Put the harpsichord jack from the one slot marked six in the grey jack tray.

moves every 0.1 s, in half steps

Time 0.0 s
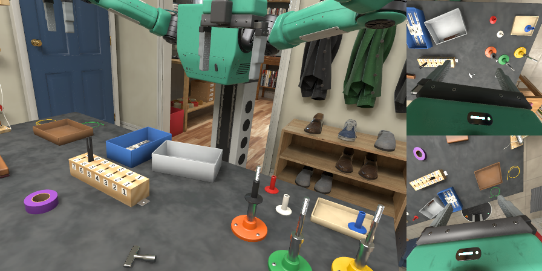C521 R401504447500600500426500567110e387463539 L513516379500600500574500433110e599474411

R501498504 L501498504
L495504507502496500500
L488514513508490500500
L480524520513482502500
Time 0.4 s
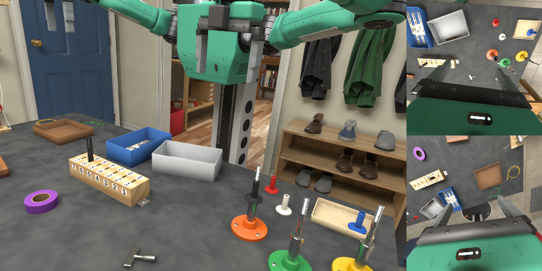C521 R402504447500600500426500567110e387462539 L511519380500600504578503437110e598475411

L473534526517474503500
L467538527521472504500
L464536526521472504500
L462534526521470502500
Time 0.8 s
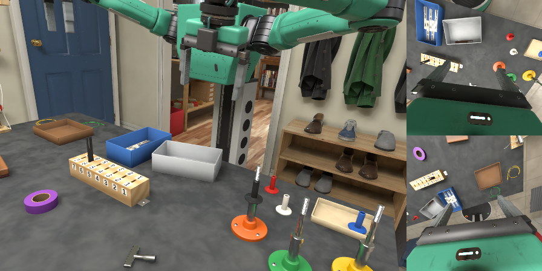C521 R402504447500600500426500567110e387463539 L504527385495598519589513456110e594477409

L460534526521470504500
L460534524521472504500e476508491
L460532522521472504491
L457528521519470502500
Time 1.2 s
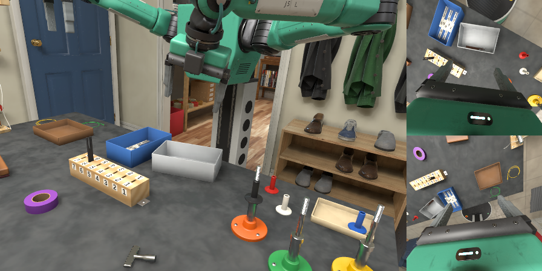C521 R402504447500600500426500567110e387462539 L495535390487594532596520480101e589479407

L455528519519470502493
L454528515521472504500
L454528515521472504493
L452528514521470504500
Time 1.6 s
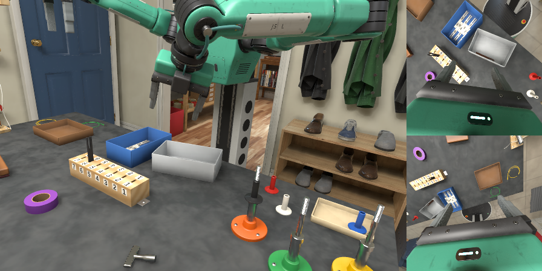C521 R401504447500600500426500567110e387462539 L485542393478587543597523505087e584483405

L450526514519470504493
L451524512519472504500e470516492
L451524510521472504493
L450524506521470504500
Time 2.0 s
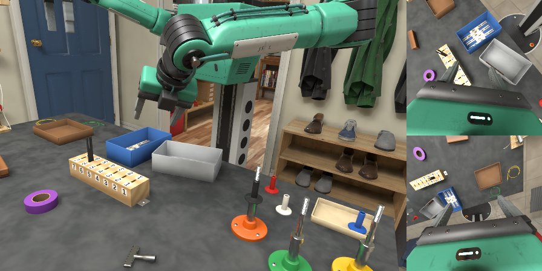C521 R402504447500600500426500567110e387462539 L474548395465579550593522529073e578487403

L450526506519470502492
L450524504519470502500
L450524504521472504493
L451524500521472504500
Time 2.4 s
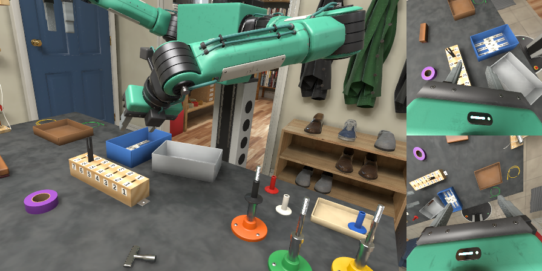C521 R402504447500600500426500567110e387462539 L463554395453570553584517552058e573493402

L449524500519470504493
L451522498519470504500
L452522495521470504500e478552500
L452524493521470504500e478560502
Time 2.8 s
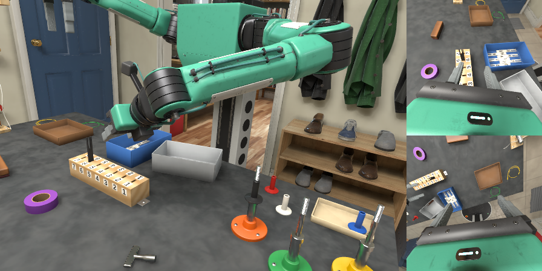C521 R401504447500600500426500567110e387462539 L452560394439561551569509572051e568501402

L453526491521470502500e478556504
L458520492517474503500e478548504
L468516494513480504500e483546506
L481508498509488502500e487534505
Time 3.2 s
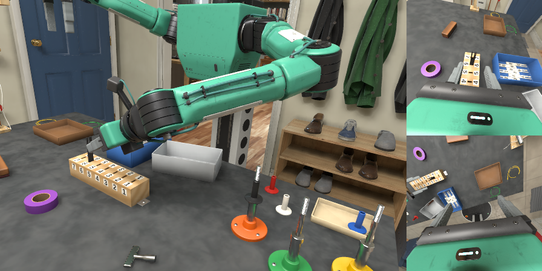C521 R401504447500600500426500567110e387462539 L443564392430554547556500583051e565511403

L492502500504494501500e488518502
Le492508502
hold
L501498504
hold
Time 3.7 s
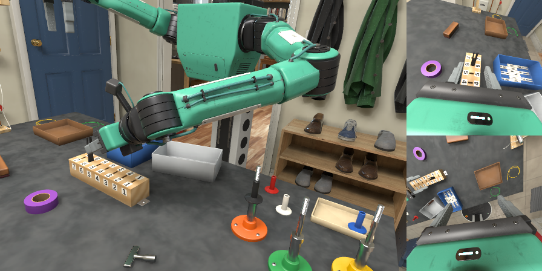C521 R401504447500600500426500567110e387462539 L443565391429553547555500584051e565514403

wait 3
L501494504
L501494506
hold
hold
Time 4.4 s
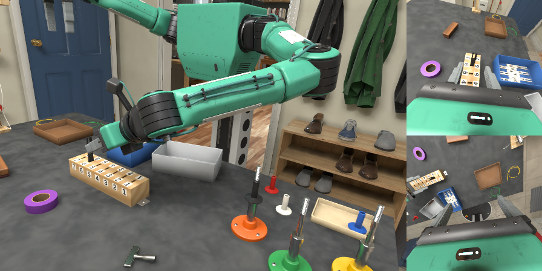C521 R402504447500600500426500567110e387462539 L443564392429553547555500584051e565513403

hold
L485510509500500500491
L471522518500500500483
L466526523
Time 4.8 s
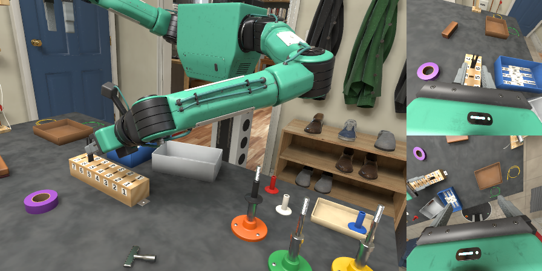C521 R402504447500600500426500567110e387462539 L439568394429553547555500584034e562515404

L470524522500498500496
L477518517
R501498504 L484510511498500500500
L491504508
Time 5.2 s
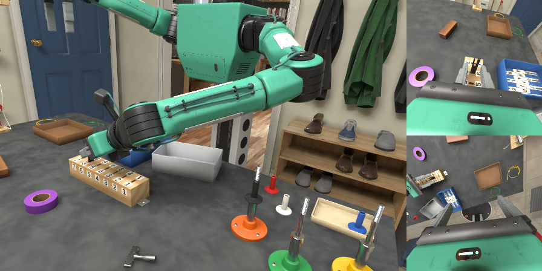C521 R401504447500600500426500567110e387462539 L434571397429553546554500584030e558518404

hold
hold
L502498502500500500490
hold
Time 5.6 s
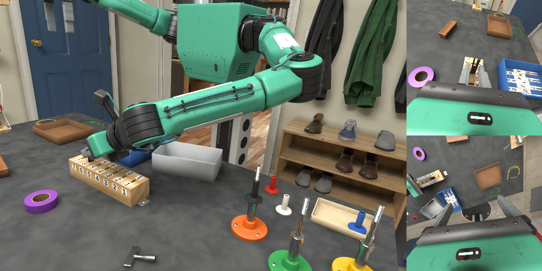C521 R401504447500600500426500567110e387462539 L434572397429553546554500584020e558518404

hold
hold
L501496504500500500480
hold
hold
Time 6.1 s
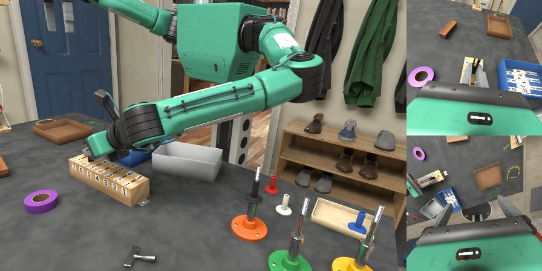C521 R401504447500600500426500567110e387462539 L434572397429553546554500584012e558518404

L500498502
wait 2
L499486504
L499474504
L500462502
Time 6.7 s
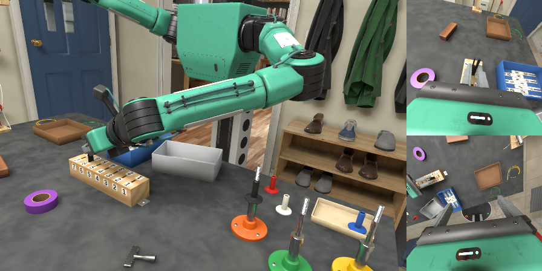C521 R401504447500600500426500567110e387462539 L434568397429553546554500584012e558517404

L502456502500500498500e499472494
L507452505496500493500
L516452509491500487500
L534460516485502478500
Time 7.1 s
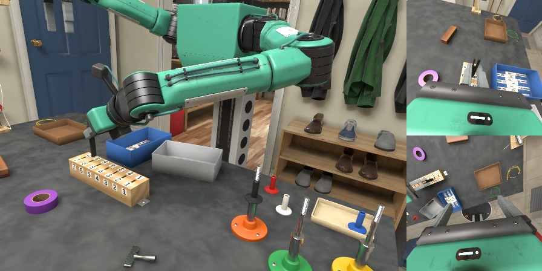C521 R401504447500600500426500567110e387462539 L437559398432559544554500584012e560508402

L549474519482502471500
L555482522479500467500
L560488523479500467500
L560492523479502467500e511436502
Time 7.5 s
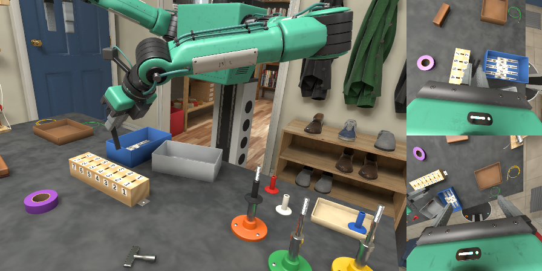C521 R401504447500600500426500567110e387462539 L449555402449579533554500584012e566494402

L560496523479502467500e503436504
L560496525479500467500e499446504
L560498525481500467500
L560500523481502467500
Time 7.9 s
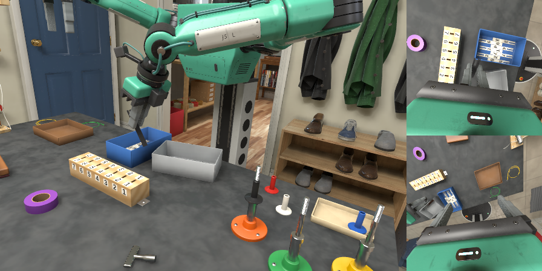C521 R401504447500600500426500567110e387462539 L462555406469593520554500584012e569481403

L558500523479502467500
L558502525479500465500
L558506525479500465500
L558508523479502467500e479464506
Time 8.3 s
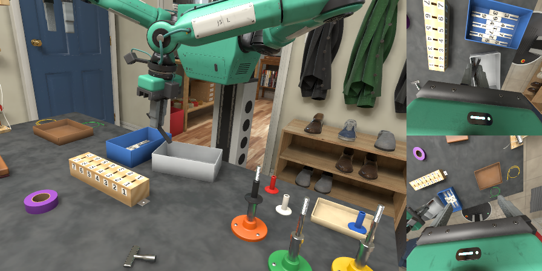C521 R401504447500600500426500567110e387462539 L475557411493600504555500584012e568474404

L560510523481502467500
L558514523481500467500
L555522522479500467500
L549530521479502467500e456510496
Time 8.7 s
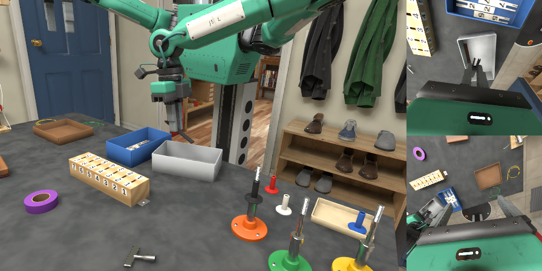C521 R401504447500600500426500567110e387463539 L488561415517598488555500584012e562468405

L542536518482500469500e457538490
L527536513485500475500e457546490
L514532507488500480500e456532495
L505518505492500489500
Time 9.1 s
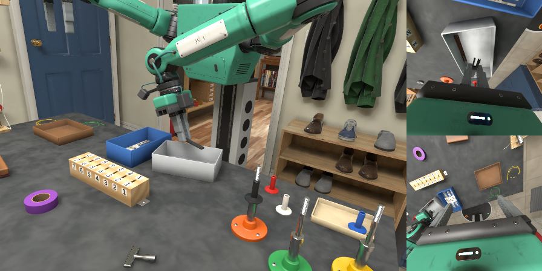C521 R401504447500600500426500567110e387463539 L492568416534592478555500584012e554475404

L503504504497500496500
hold
hold
hold
hold
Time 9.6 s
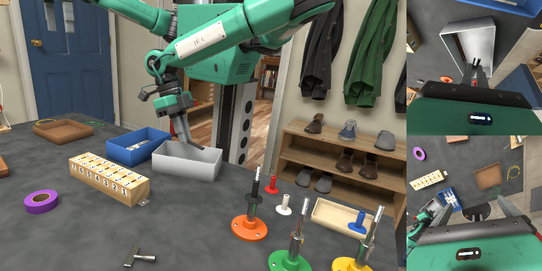C521 R401504447500600500426500567110e387463539 L493569417534591478555500584012e552475404

hold
L500516500
L500534498e495538493
L500542498e495550493
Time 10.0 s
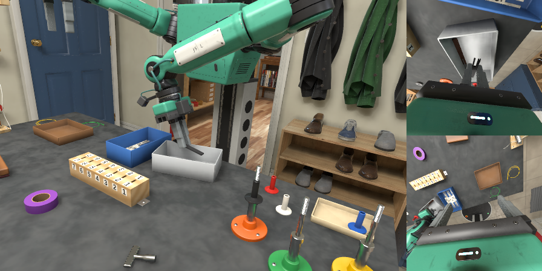C521 R401504447500600500426500567110e387462539 L492574416534591478555499584012e552479403

L502546500e491546496
L500548502e491542496
L500544502e491544498
L502534502e496542499
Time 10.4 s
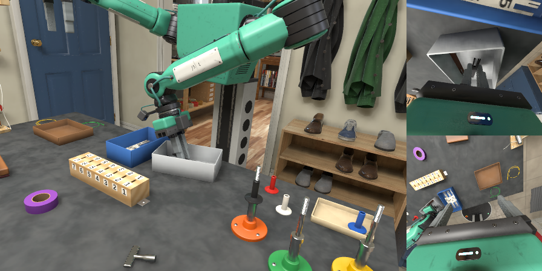C521 R401504447500600500426500567110e387462539 L493584416534591478555499584012e551488402

L502520502e502532498
Re501498496
hold
hold
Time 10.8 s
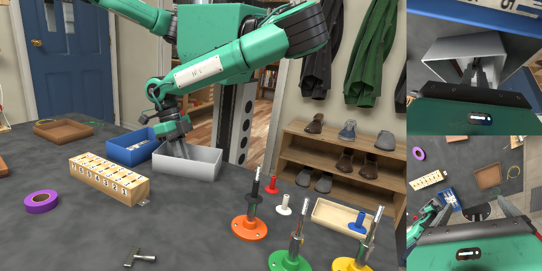C521 R401504447500600500426500567110e387463539 L493586416534591478555500583012e552493402

L498496502500498500500
hold
L500498502
L500498502500500500516
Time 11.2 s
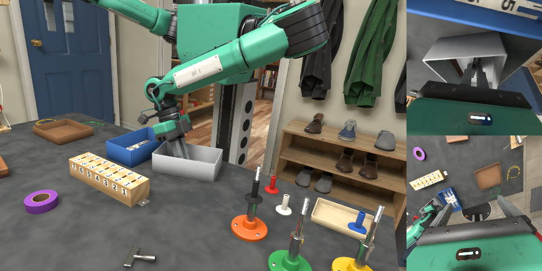C521 R401504447500600500426500567110e387462539 L493586416534591478554500584012e552493402

hold
hold
hold
L500494502
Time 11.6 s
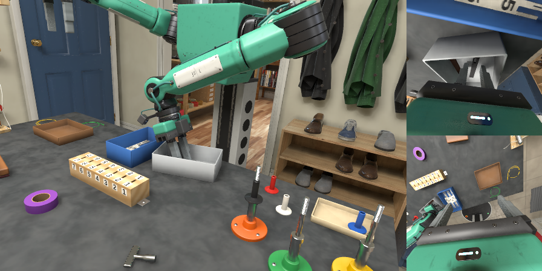C521 R401504447500600500426500567110e387462539 L493586416535591478554499584028e552493402

L500476502e500482500
L498454502
L493424505
L490402510
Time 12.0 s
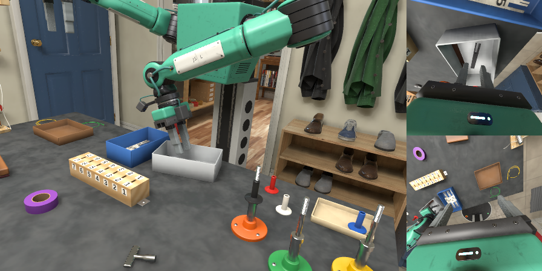C521 R401504447500600500426500567110e387462539 L492573416534591478554500584028e553488402

L482392514e497446507
L477394517500500498540
L477410517500500498540
L480434514500500500540
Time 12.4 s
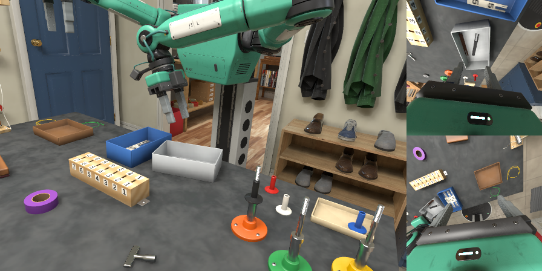C521 R401504447500600500426500567110e387462539 L487553420534591478554500584062e553477404

L487464509
L497488505
hold
hold
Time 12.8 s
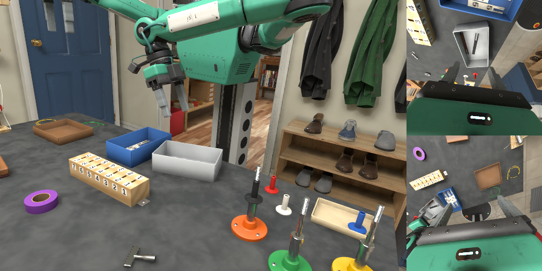C521 R401504447500600500426500567110e387462539 L486550420534591478554500584069e552475404

hold
hold
hold
hold
